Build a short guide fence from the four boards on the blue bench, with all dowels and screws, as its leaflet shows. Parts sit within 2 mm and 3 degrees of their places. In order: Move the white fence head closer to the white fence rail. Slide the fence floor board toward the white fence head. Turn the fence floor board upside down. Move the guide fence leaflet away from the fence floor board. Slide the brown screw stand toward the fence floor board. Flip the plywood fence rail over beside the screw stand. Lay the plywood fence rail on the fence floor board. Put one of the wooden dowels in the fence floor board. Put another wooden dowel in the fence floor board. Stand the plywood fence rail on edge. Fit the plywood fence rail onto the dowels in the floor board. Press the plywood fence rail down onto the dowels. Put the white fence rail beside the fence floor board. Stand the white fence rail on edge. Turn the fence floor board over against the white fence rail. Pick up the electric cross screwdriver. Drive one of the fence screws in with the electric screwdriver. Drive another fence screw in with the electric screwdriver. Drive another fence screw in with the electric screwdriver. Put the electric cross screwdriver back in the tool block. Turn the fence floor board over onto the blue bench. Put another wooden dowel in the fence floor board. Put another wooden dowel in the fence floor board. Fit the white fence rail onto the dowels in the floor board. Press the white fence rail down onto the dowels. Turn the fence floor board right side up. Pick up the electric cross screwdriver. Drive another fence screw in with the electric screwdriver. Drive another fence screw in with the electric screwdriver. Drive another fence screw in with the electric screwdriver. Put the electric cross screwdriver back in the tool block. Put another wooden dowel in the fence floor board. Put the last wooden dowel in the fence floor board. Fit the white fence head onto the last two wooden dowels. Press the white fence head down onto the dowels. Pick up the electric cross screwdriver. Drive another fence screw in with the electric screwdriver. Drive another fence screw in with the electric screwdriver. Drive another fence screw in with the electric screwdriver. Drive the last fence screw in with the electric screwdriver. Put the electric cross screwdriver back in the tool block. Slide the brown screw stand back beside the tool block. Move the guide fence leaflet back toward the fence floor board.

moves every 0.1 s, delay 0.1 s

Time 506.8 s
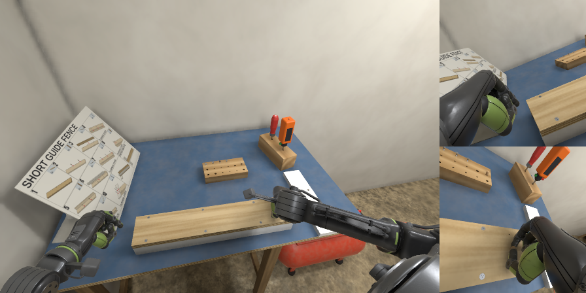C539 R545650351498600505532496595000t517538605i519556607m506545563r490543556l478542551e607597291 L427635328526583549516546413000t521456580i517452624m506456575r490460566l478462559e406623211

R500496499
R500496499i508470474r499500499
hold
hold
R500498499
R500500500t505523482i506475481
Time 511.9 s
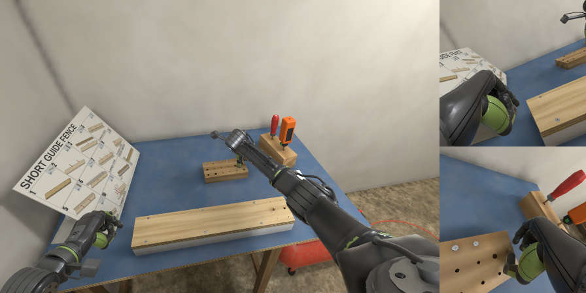C539 R523654408500600500554501584009t517530606i518564608m506544574r490541566l479539560e553601323 L427635327526583549516546413000t521456580i517452624m506456575r490460566l478462559e407623209

R500503498
hold
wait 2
Rt500505500i500495500
hold
Ri500495500
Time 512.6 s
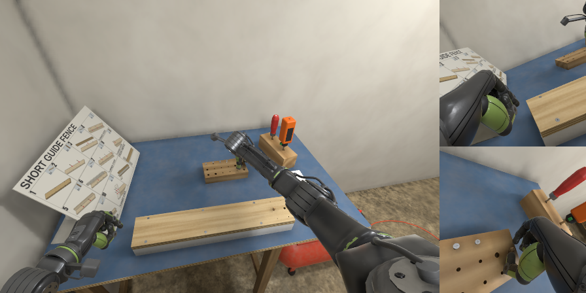C539 R523656408500600500554500584008t517531606i518563608m506544574r490541566l479539560e553602322 L427635327526583549516546413000t521456580i517452624m506456575r490460566l478462559e407623209

Ri501495500
Ri501495500
Rt500497500i501494500
Rt500496500i500494499
Rt500500499i500499499
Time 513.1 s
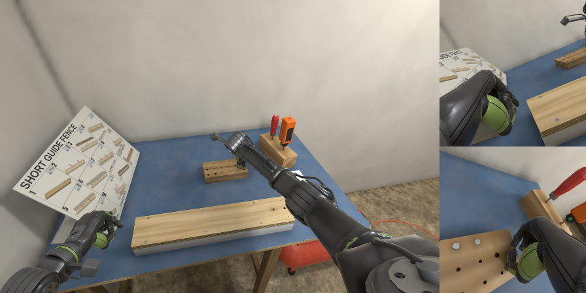C539 R523656408500600500554500584000t517535606i519556608m506544574r490541566l479539560e553602322 L427635327526583549516546413000t521456580i517452624m506456575r490460566l478462559e407623209

Rt500504499i500498498m500500498r500500498l500501498
Rt501506498i501498497m500500497r500500497l501500497
Rt501503499i501498498
Rt501504499i501496498m500500497r500500497l501500497
Rt500503499m500500497r500500497
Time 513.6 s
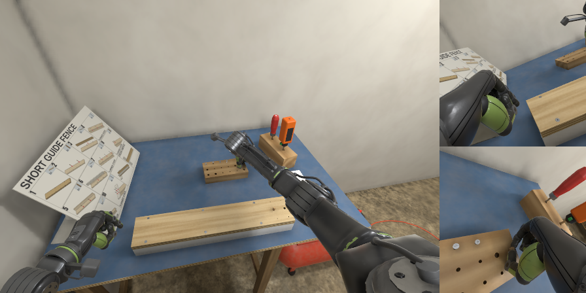C539 R523656408500600500554500584000t518535606i519554607m506544571r490541564l479539557e553602322 L427635327526583549516546413000t521456580i517452624m506456575r490460566l478462559e407623209

Rm500500497l500500497
Rt500504499m500500497r500500497l500500498
Rt500502499i500498499m500500499r500500499l500500499
Rt501500500i500500499m500500502r500500501l500500501
Rt500497500i500502500m500500502
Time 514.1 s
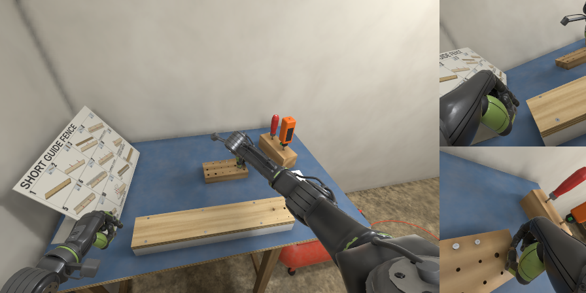C539 R523656408500600500554500584000t517535606i519554608m506544567r491540560l479539554e553602322 L427635327526583549516546413000t521456580i517452624m506456575r490460566l478462559e407623209

Rt500495501i500504500
Rt500494500i499508500m500500502r500500502l500500502
Rt500497500m500500503
Rt500501500m500500504r500500502l500500503
Rr500500502
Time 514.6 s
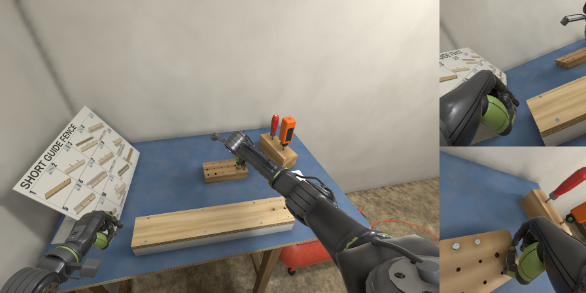C539 R523656408500600500554500584009t518529606i518561607m506544571r491540563l479539557e553602322 L427635327526583549516546413000t521456580i517452624m506456575r490460566l478462559e407623209

hold
R499499500m500500501r499500502l500500501
Rl500500501
R499498500
hold
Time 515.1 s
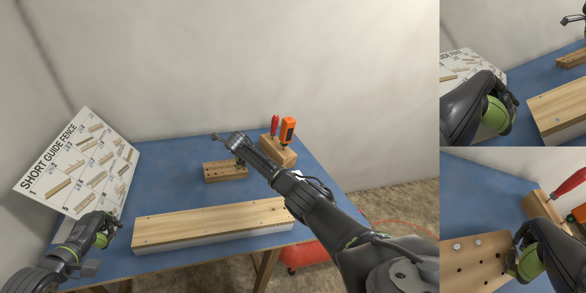C539 R523656408500600500554500584007t518531606i518563608m507544574r490540566l478539559e552601322 L427635327526583549516546413000t521456580i517452624m506456575r490460566l478462559e407623209

Rt500505500i500495500
hold
hold
Ri501495500
Rt500501500i501495500
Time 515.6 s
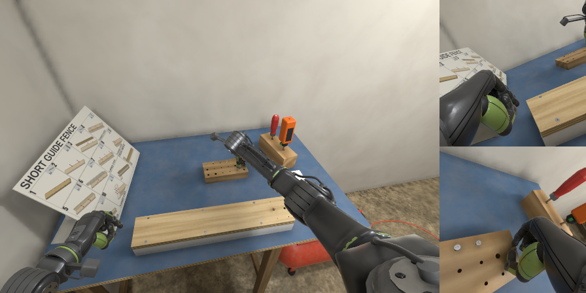C539 R523656409500600500554500584000t518536607i518558608m507544574r490540566l478539559e552601323 L427635327526583549516546413000t521456580i517452624m506456575r490460566l478462559e407623209

Rt500496500
Rt500499499i500500499
Rt500502497i500499498m500500498r500500498l501500498
Rt500505498i500497498m500500497r500500497l501500497
Rt500504501i500496501m500500501r500500501l500500501
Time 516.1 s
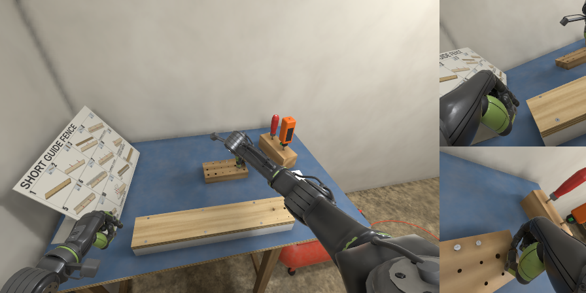C539 R523656409500600500554500584000t518535606i519555607m507544574r490540566l479539559e552601323 L427635327526583549516546413000t521456580i517452624m506456575r490460566l478462559e407623209

Rt500501500i500500501m500500502r500500502l500500501
Rt501503498i501498498m499500500r500501500l500501500
Rt501504497i501497497m500500497r500500497l501500497
Rt501505498i501495497l501501497
Rt500504499i500497499r500500498l501500499
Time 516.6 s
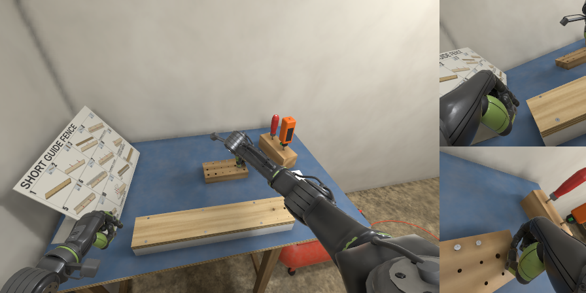C539 R523656409500600500554500584000t518536606i519555607m506544572r490541564l479540558e552601323 L427635327526583549516546413000t521456580i517452624m506456575r490460566l478462559e407623209

Rt500501500i500499500m500500501r500500501l500500501
Rt500499500i500501500m500500502
Rt500496500i500504499r500500502
Rt500494500i500506499l500500501
Ri500505500
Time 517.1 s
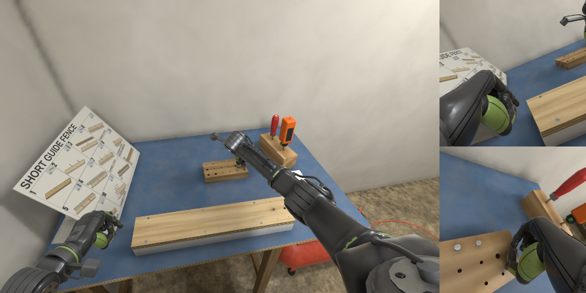C539 R523656409500600500554500584000t518535606i519556607m507543572r490540564l479540558e552601323 L427635327526583549516546413000t521456580i517452624m506456575r490460566l478462559e407623209

Rt500499500i499505501m500500501r500500501l500500501
hold
Rt500501500r500500501l501500501
R501498498m500500501
R503499497
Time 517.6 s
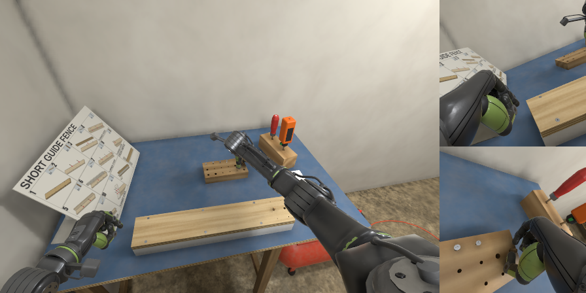C539 R523656409500600500554500584007t518532606i518563608m507543573r490540565l478539559e552601323 L427635327526583549516546413000t521456580i517452624m506456575r490460566l478462559e407623209

R502499497
hold
hold
Rt500505500i500495500
hold
Ri500495500
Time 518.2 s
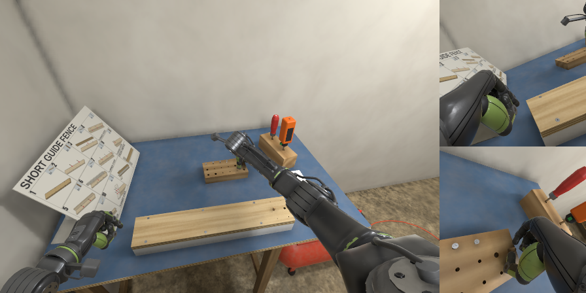C539 R524656408500600500554500584006t518532606i518562608m507543574r490540566l479539559e553602322 L427635327526583549516546413000t521456580i517452624m506456575r490460566l478462559e407623209

Ri501495500
Ri501495500
Rt500496500i500499499
Rt500500499i500499498m500500499r500500499
Rt500503497i500497497m500500497r500500497l500500497
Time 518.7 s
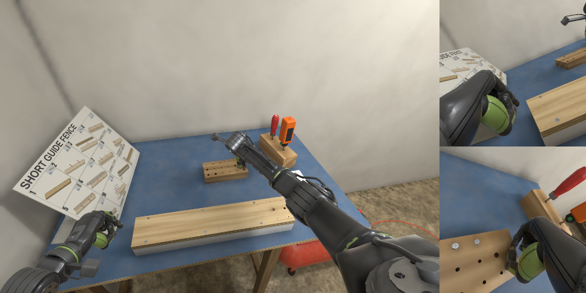C539 R524656408500600500554500584000t518536606i519556609m507543574r490540566l479539559e553602322 L427635327526583549516546413000t521456580i517452624m506456575r490460566l478462559e407623209

Rt501505498i501496498
Rm500500497r500500497
Ri501496499m500500497r500500497l501501498
Rt500503499m500500497l501501498
Rm500500497r500500497l501501498
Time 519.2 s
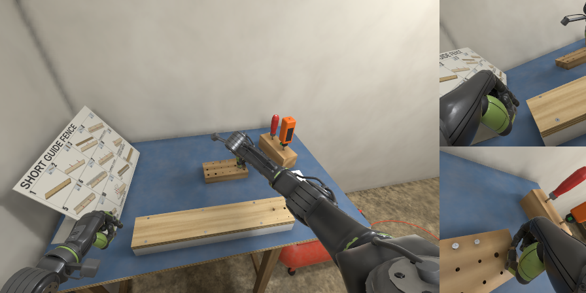C539 R524656408500600500554500584000t518536605i519555607m507544570r490540562l479540556e553602322 L427635327526583549516546413000t521456580i517452624m506456575r490460566l478462559e407623209

Rt500504499i500496498m500500497r500500497l500500498
hold
R501495499m500500497r500501497l500500498
R501489498
R500484498
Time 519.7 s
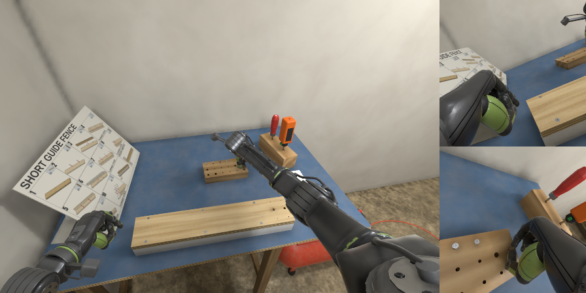C539 R524655408500600500554500584000t517536606i519554607m507544566r490540558l479540553e553602322 L427635327526583549516546413000t521456580i517452624m506456575r490460566l478462559e407623209

R500482499m500501498r500501499l500501499
R500471499e504491506
R500458498e506487508
R504464490r499501499e512493503
R511483479e521503494
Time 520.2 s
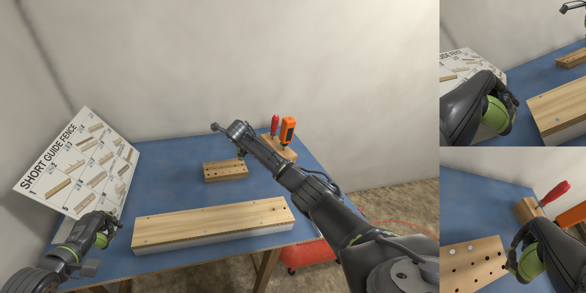C539 R524642408500600500554500584000t517536606i519554607m507545563r490542557l478542551e556598324 L427635327526583549516546413000t521456580i517452624m506456575r490460566l478462559e407623209

R517496467499501500500e531510486
R522498458e538511481
R524498453e542509478
R524498453
R524498453
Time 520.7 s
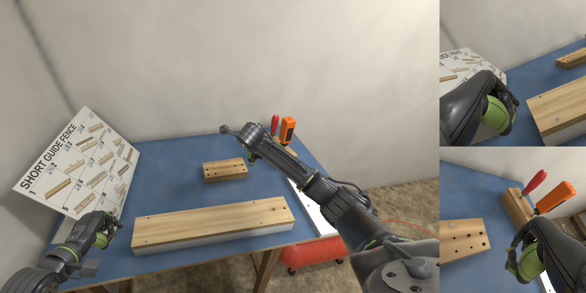C539 R533637390500600500555500584000t517536606i519554607m507545563r490542556l478542551e574602316 L427635327526583549516546413000t521456580i517452624m506456575r490460566l478462559e406623209

R524497453
R524498452
R524498452
R523502454e536484474
R522507456e534480474
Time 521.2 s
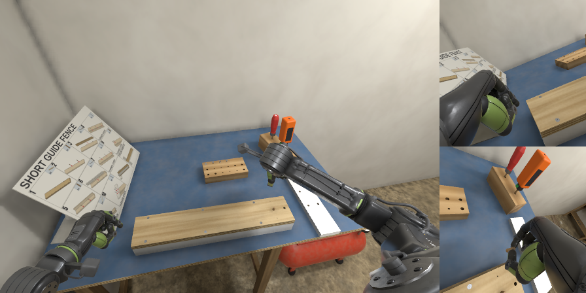C539 R546636366500600500555500584000t517536606i519554607m507545563r490542556l478542551e596600302 L427635327526583549516546413000t521456580i517452624m506456575r490460566l478462559e406623209

R517514467e524486478
R509519480e512495485
R504515491
R501506496
R500500499
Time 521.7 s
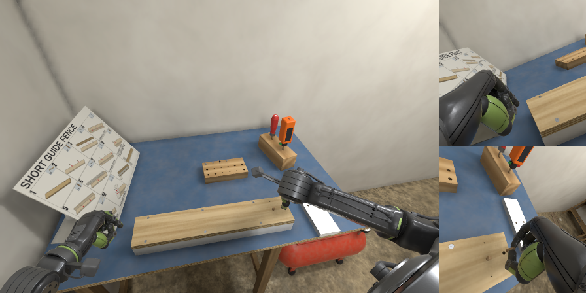C539 R554643351499600500555501584000t517536606i519554607m507545563r490542556l478542551e607595292 L427635328526583549516546413000t521456580i517452624m506456575r490460566l478462559e406623210

hold
hold
R500503498
R501508498
R501509498
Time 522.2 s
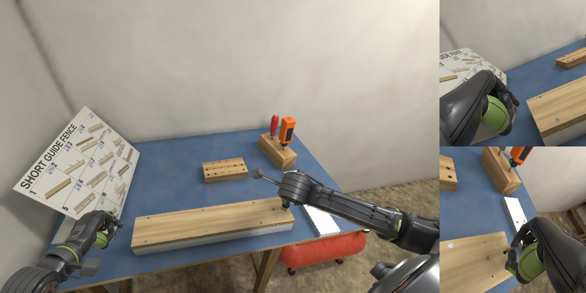C539 R554645351500600499555501583000t517536606i519554607m507545563r490542556l478542551e607595292 L427635328526583549516546413000t521456580i517452624m506456575r490460566l478462559e406623209

R500506498
R499503498
R500503499
R500502499
hold
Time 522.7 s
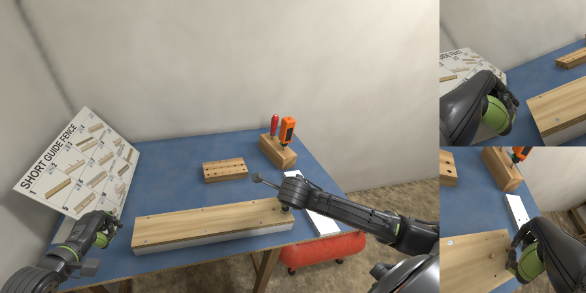C539 R554648351500600499555501584000t518536606i519554607m507545563r490542556l478542551e607596291 L427635328526583549516546413000t521456580i517452624m506456575r490460566l478462559e406623209

hold
Rt501506497i501494497m500500501r500501501
Rt501511494i502490494r500500501l500500501
R500502499t502515491i503486491
R500504499
R499506499t503517491i503484490m500500499r500501499l500500499
R500508499t503520488i504482487
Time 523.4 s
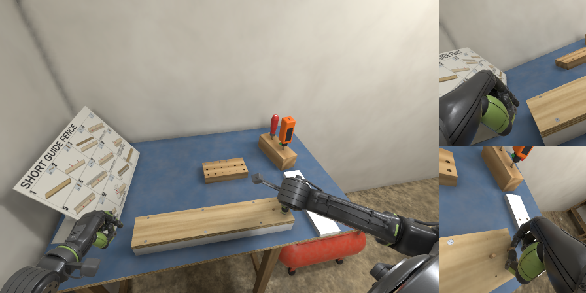C539 R554649351500600500555500583000t517536606i519554607m507545564r490542557l478542552e606597291 L427635328526583549516546413000t521456580i517452624m506456575r490460566l478462559e406623210

R500509499t504523485i505479484
R500510498t505526482i506477481
R500512499t505528479i506475479
R500513499t506530477i507473476
Rt505530476
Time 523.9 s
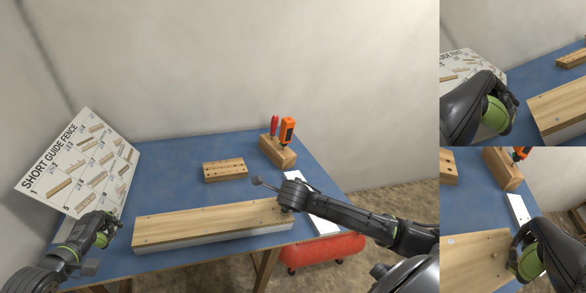C539 R554650352500600501555500583000t517536605i519554607m507545563r490543556l478542551e606598291 L427635328526583549516546413000t521456580i517452624m506456575r490460566l478462559e406623210

R500511499
hold
hold
hold
R501507500
R501503499
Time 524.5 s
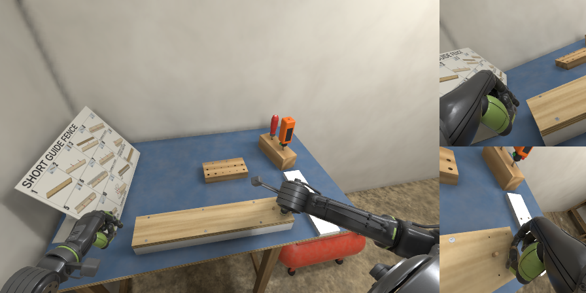C539 R554651352500600501555499583000t517538605i519556606m507545563r490543556l478542551e606598291 L427635328526583549516546413000t521456580i517452624m506456575r490460566l478462559e407623211

R500499499
R500496499
R500496499
R500496499t505527477i507472476
hold
Rt506528475i508471474
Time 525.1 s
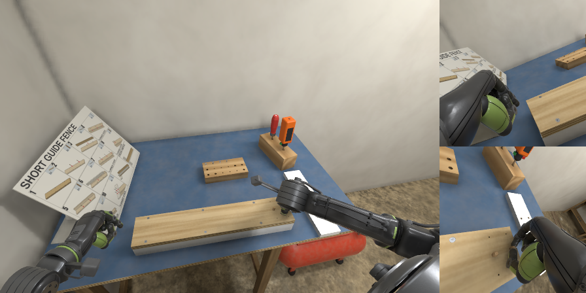C539 R554650350500600499555501583000t517539606i519556608m507545563r490543556l478542551e606598290 L427635328526583549516546413000t521456580i517452624m506456575r490460566l478462559e406623209

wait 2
R500498499
R500500499t505523483i506476482
R500500499500501500500t501509495i502491495
Rt500499500i500501500
Rt500497500i500504500
Rt500495500i499506500
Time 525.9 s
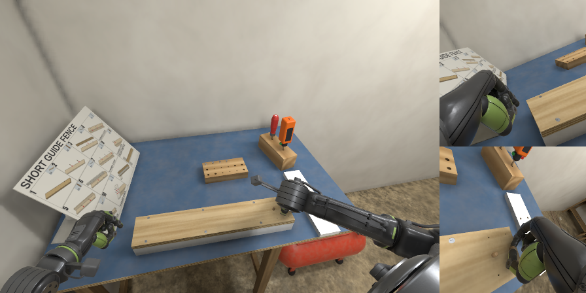C539 R554650351500600500556500583000t517537606i519556608m507545563r490543556l478542551e606598290 L427635328526583549516546413000t521456580i517452624m506456575r490460566l478462559e406623210

Rt501491502i499509500m500499505r500498503l501498502
Rt501493500i499505500m500500506r500499503l501497503
Rt500496500m500500506r500498507l501498506
R500498498t500499499m499500506r500500504l500499503
R500491498t500501500m499499505r500499503l501500502
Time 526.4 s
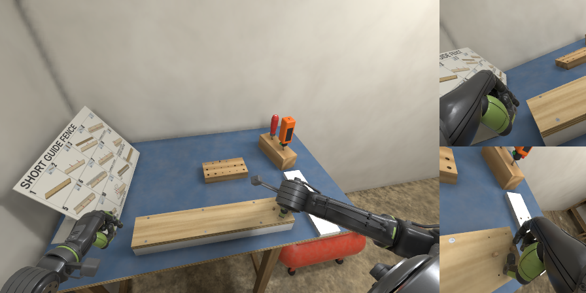C539 R554650351500600499556500583010t517529606i518564608m507544569r490541561l478539555e606598290 L427635328526583549516546413000t521456580i517452624m506456575r490460566l478462559e406623209

R500483499r500500502l501500502
R500476499m500500502e504488507
R500470499r500500502
R499463499r500500502l500500502
R499461498
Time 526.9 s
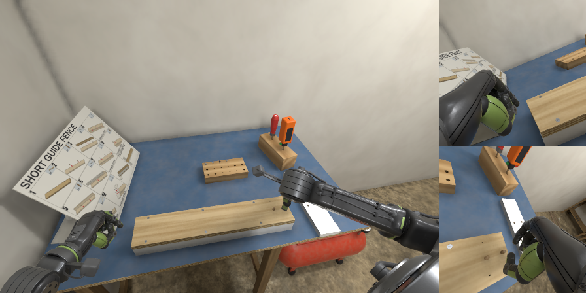C539 R554639351500600500556500583009t517530606i518564608m506543574r490541564l479539558e607594292 L427635328526583549516546413000t521456580i517452624m506456575r490460566l478462559e406623209

R500473498
Rr500499501
hold
hold
Rt500499501i500501502m500500501
Rt501493509i499509511m500501510r500500504l500500501
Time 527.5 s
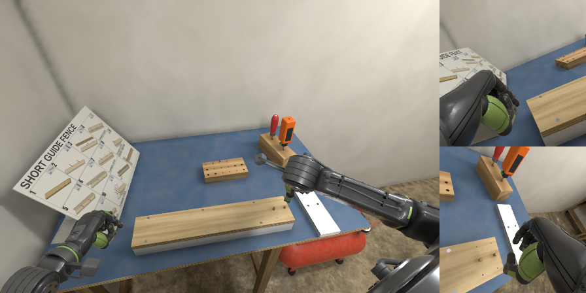C539 R554630351500600499556501583009t517530606i518564608m506543574r490540566l479539559e608590295 L427635328526583549516546413000t521456580i517452624m506456575r490460566l478462559e406623209

Rt501478517i500524517m498514535r499502525l501498514
Rt501468516i501536513m498537547r497528551l499510538
Rt500466508i504531505m498558539r497556551l494542547
Rt498478501m500545518r499558530l492564529
Rt497488498m500530503r500543506
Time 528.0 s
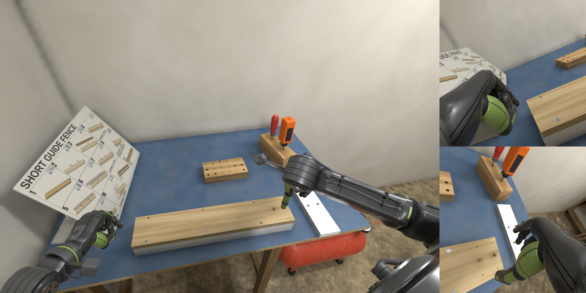C539 R554630351500600499556501583085t518495624i519603625m504587625r487576622l476560606e608590295 L427635328526583549516546413000t521456580i517452624m506456575r490460566l478462559e406623209

Ri501501500m500512500r500520498l498529494
Rm500507500l500510496
Rl500505497
R502499500500502500500t499505502i500495501m500496500r500496500l501498501
R506500503500506500500l500498501
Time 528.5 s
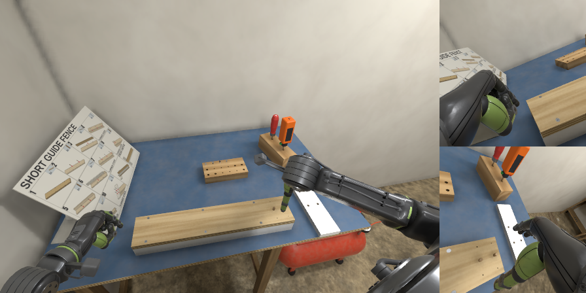C539 R554630351500600499556501583096t516488623i521605624m504606626r487606622l472603603e608590295 L427635328526583549516546413000t521456580i517452624m506456575r490460566l478462559e406623209

R511501507500511500500
R516502510501515500500t500507501i500503499m500501500r500498500l500499501
R518503511501517500500t500519503i500498501m500498501
R519503512500518500500t500504501i500504499m500499500
R519502512500518500500t500517502i500495501m500493500
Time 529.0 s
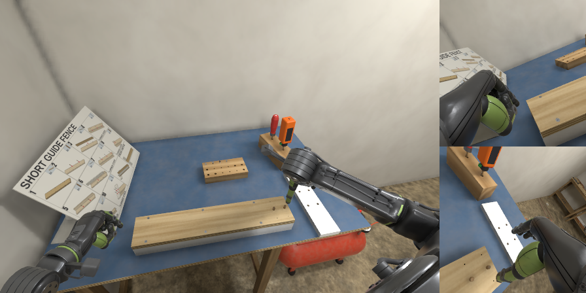C539 R562632356499600500574501567082t515502626i520596627m504602626r487601622l472600605e606593295 L427635328526583549516546413000t521456580i517452624m506456575r490460566l478462559e406623209

R519502511500518500500t500494499i500504499m500501500
R518503511500518500500t501510500i500495501m500498500e493504507
R518503512501517499500t500485497i501505498m500502499
R518503511501517499500
R517505510500518500500e494498509
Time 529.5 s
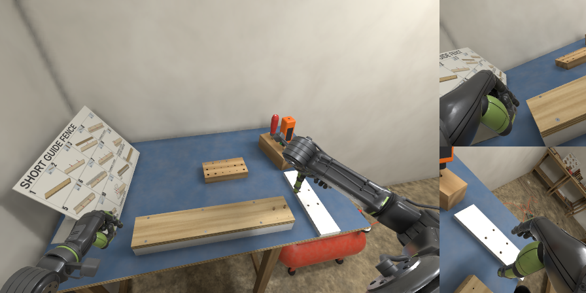C539 R572634363500600500592500539081t515503626i521597627m504599625r487601622l472600605e602596298 L427635328526583549516546413000t521456580i517452624m506456575r490460566l478462559e406623209

R516513510500516500500t500495499e497495509
R516525510500509500500e497501503
R514532508500504500500e496508498
R510529505e496508497
R505521502
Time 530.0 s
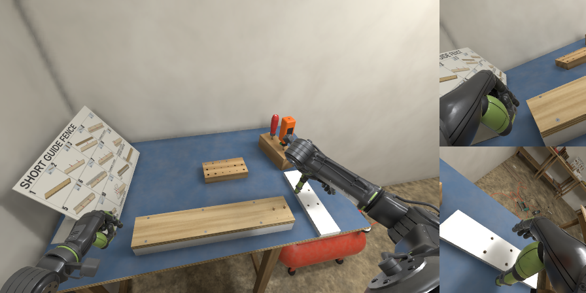C539 R580646369499600499598501520092t515494624i521600625m504600625r487601622l472599605e599597301 L427635327526583549516546413000t521456580i517452624m506456575r490460566l478462559e406623209

R501509500
hold
hold
hold
hold
R500504500
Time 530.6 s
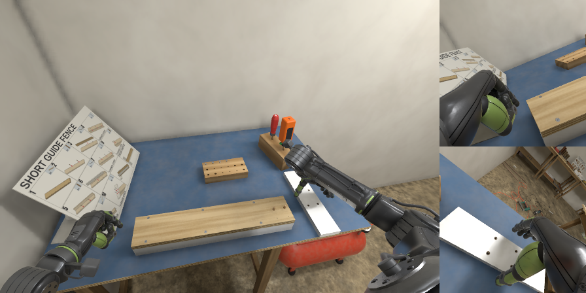C539 R581651369499600499598501520092t515494624i521600625m504600625r487601622l472599605e598599300 L427635327526583549516546413000t521456580i517452624m506456575r490460566l478462559e406623209

R501510502
R501513502
R501512502
R500510501
R500507500
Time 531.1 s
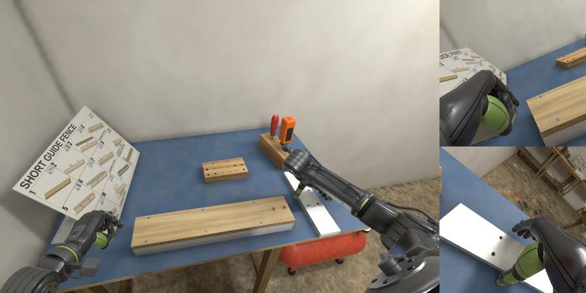C539 R582657371499600499598501520092t515494624i521600625m504600625r487601622l472599605e596601300 L427635327526583549516546413000t521456580i517452624m506456575r490460566l478462559e406623209

R500506499
R500505498
R499503498
R499500499
hold
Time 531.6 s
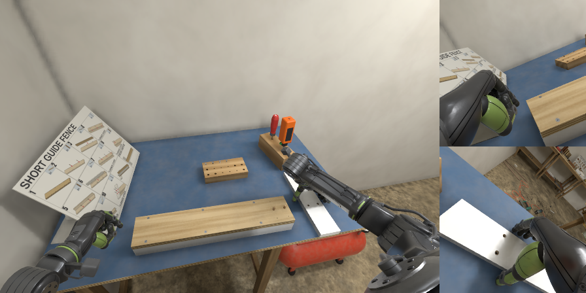C539 R582660371500600499598501520092t515494624i521600625m504600625r487601622l472599605e595602300 L427635327526583549516546413000t521456580i517452624m506456575r490460566l478462559e406623209

hold
Rt500505500i500494500m500494500r500496500l500496502
hold
Rt500505500i500495500m500494500r500496500l500496502
Rt500504500i500495500m500494500r500496500l500496502
Rt500505500i500494500m500495500r500496500l500496502
